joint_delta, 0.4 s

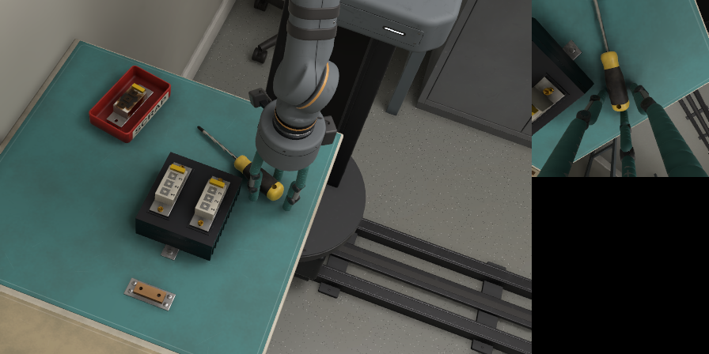R joints 72 -98 48 108 -8 30 -77, 434 8 866, -1 -1 -100, -100 -9 1, 54. Torso joints 813. Base. Camera 1113 77 1915, -55 -7 -83, -33 93 14

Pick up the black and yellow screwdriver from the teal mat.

R501499500501500498500485 B500500500
